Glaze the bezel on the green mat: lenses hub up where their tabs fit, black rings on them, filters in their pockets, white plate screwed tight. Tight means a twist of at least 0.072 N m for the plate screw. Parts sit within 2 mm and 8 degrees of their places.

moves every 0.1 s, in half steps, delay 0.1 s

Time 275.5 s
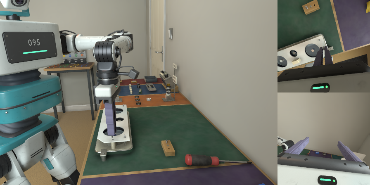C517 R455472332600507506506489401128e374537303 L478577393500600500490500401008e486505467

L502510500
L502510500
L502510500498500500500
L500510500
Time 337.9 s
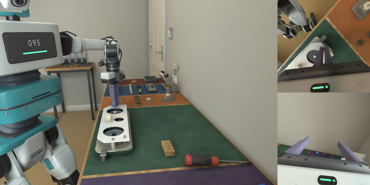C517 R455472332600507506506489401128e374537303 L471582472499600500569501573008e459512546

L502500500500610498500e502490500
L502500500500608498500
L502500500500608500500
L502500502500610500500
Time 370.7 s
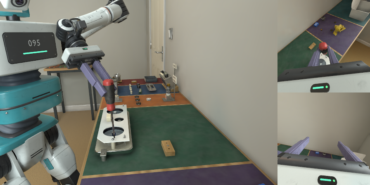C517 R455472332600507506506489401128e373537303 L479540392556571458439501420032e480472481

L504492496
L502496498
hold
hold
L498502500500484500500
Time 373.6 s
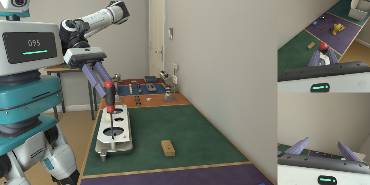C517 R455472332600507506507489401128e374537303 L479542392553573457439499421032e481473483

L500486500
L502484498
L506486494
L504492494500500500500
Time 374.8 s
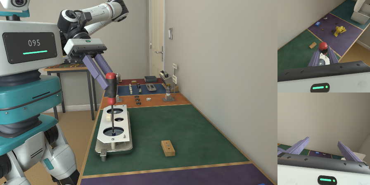C517 R455472332600507506507489401128e374537303 L482535395554576463451492413032e479470486

L539504561483436530500e503508538
L535510563483432530500e501506534
L530512565483432530500
L526514565483432530500
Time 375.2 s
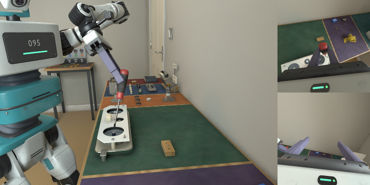C517 R455472332600507506507489401128e374537303 L490536409549584478503473404032e480473495

L520514566483432528500
L516514564485430526500
L510514564487430526500e497510536
L505514562487430526500e493506538
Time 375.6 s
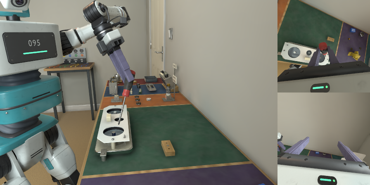C517 R455472332600507506507489401128e374537303 L493540423538592491557468424032e480477504

L503512560487428526500
L497510560489428526500
L493510558491428526500
L489508554491428524500
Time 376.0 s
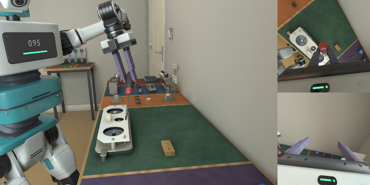C517 R455472332600507506507489401128e374537303 L493542437522598498593479470032e478480513

L487506552493428524500e487508536
L483504550495428526500e485506536
L481502548497428526500e485510536
L479502547499428526500e485512536
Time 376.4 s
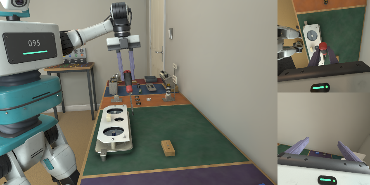C517 R455472332600507506507489401128e374537303 L489543448503600501597497525032e475482521

L477500543499428526500e483512536
L475498541501430528500e481510536
L473494539503430530500
L473492535505430530500
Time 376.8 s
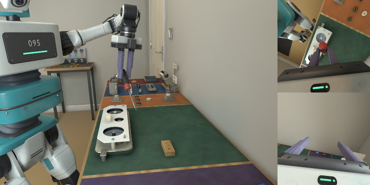C517 R455472332600507506507489401128e374537303 L484543457481598496568516572032e471485530

L473490533507430530500
L473488531507430532500
L473484529509432534500
L473482527509434538500
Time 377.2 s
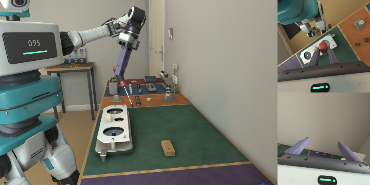C517 R455472332600507506507489401128e374537303 L478540464462592486516521596032e466489538

L473480525511436540500
L473478525513436540500e469512533
L475480523513440542500
L478488521513446540500
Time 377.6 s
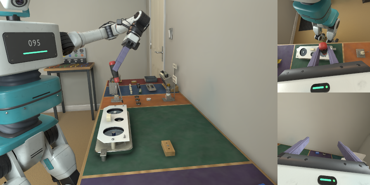C517 R455472332600507506507489401128e374537303 L472535469446579470464510593032e459493545

L486510514511464528500
L494524508504482514500
L498518502502494506500
hold
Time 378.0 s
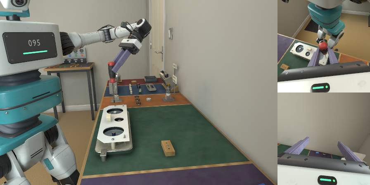C517 R455472332600507506507489401128e374537303 L470538472441572464446499584032e456497548

hold
L500500500
L500502500
L504510502500502500500
L506518504500506500500
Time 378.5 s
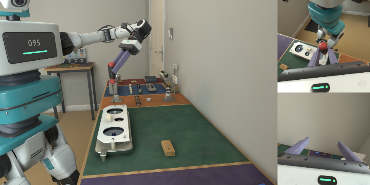C517 R455472332600507506507489401128e374537303 L470539471441572464447499585032e456497548

L504516502
L502512500500502498500
L500512500
L500512500500502500500
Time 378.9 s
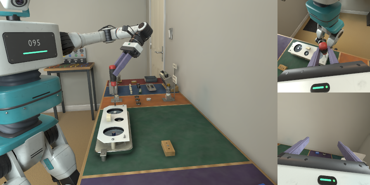C517 R455472332600507506506489401128e374537303 L471542472441573466449499586032e457497547

L500512500500508500500
L500512500500516500500
L500512500500528500500
L500512500500536500500
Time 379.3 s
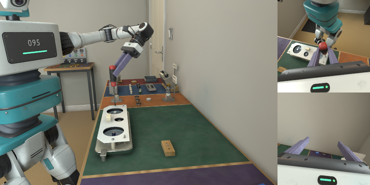C517 R454472332600507506506489401128e374537303 L471542472437573471457499590032e461495544

L498512500500538500500
L498512502498538498500e531484463
L498512502498538498500
L498512502500538500500
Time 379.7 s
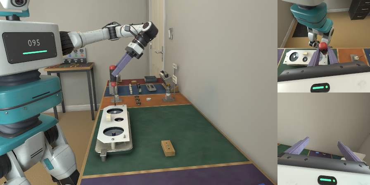C517 R455472332600507506506489401128e374537303 L471542472432573490484499599032e469491535

L500512500500536500500
L498512502500532500500
L498506502498514498500
L498500502498498498500
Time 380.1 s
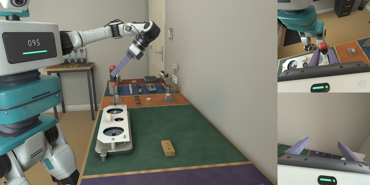C517 R455472332600507506506489401128e374537303 L471542472431572506507498600032e473490529

L500494500
L500488500500498500500
L496484500
L492486502
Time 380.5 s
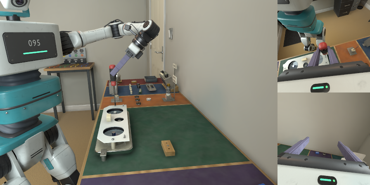C517 R455472332600507506506489401128e373537303 L470541472432573504505499600032e472490530

L494490502
hold
hold
hold
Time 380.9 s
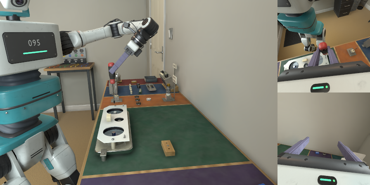C517 R455472332600507506506489401128e374537303 L469539472432573504505499600032e472490531

L502488498
L508474492
L518474480500500498500
L527482469500500494500e513480470
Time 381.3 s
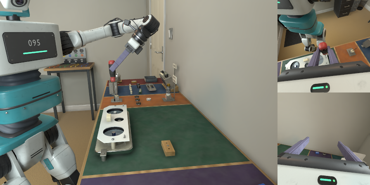C517 R455472332600507506506489401128e374537303 L471535470432573504505499600032e473488528

L535494457498500488500e515478464
L539504447498498480500
L537514441497498474500
L535518439495498470500
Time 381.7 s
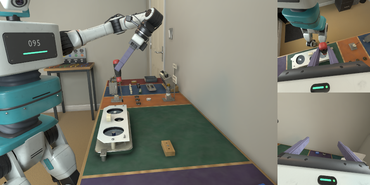C517 R455472332600507506506489401128e373537303 L479535459443582503504499600032e476484520

L533522437495496468500
L535524437495496466500
L537526437495498466500
L535530439495498468500e505482472
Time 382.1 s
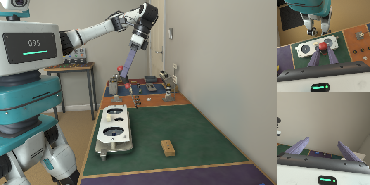C517 R455472332600507506506489401128e373537303 L487541446465594499502502600032e478481514

L537534439495498468500
L539534437495498466500
L541536437495496466500
L541538437495496468500
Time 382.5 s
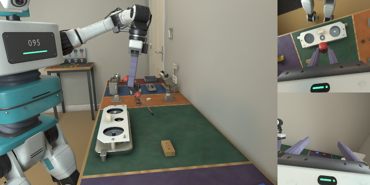C517 R455472332600507506506489401128e374537303 L496548432490599496501504600032e480478506

L542542435495498468500
L546544435495498466500e509496448
L548546435495498466500e507498444
L550546435495498468500e507504440
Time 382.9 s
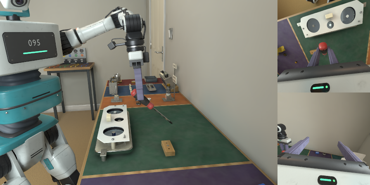C517 R455472332600507506506489401128e373537303 L506558417514599494501506600032e482478494

L553548437497498468500
L554548435497498466500
L556552435495496466500
L560552435495496466500
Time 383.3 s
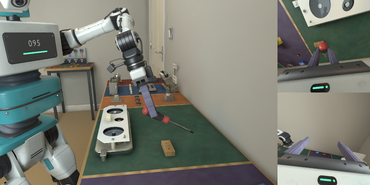C517 R455472332600507506506489401128e373537303 L516568404535593492501508600032e483480482

L564554434495498466500
L566554434497498466500e492546416
L570552434497498468500e486554414
L572548432495498470500e484574424
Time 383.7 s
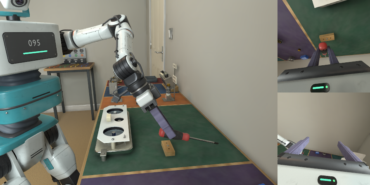C517 R455472332600507506506489401128e373537303 L532581388559580491502510599032e482493460

L567542440495498478500e485584442
L559536453498500486500e481570448
L541530471500500492500e481554460
L524528483e485542474
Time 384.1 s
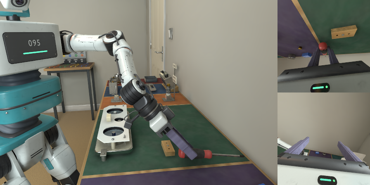C517 R455472332600507506506489401128e373537302 L544590377568573490502511599032e478508448

L514522494
L508516498
hold
hold
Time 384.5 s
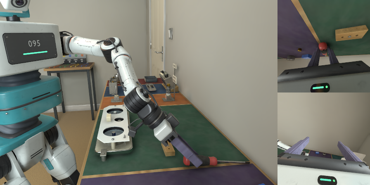C517 R455472332600507506506489401128e373537302 L546593375568572490502511599032e477512446

hold
L500500500
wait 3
L500502500500500500510
hold
hold
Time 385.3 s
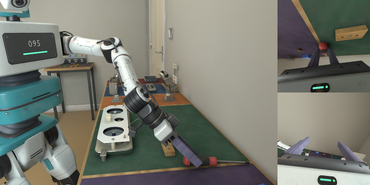C517 R455472332600507506507489401128e373537302 L546593375568572490502511599032e477512446

hold
L502498500
hold
hold
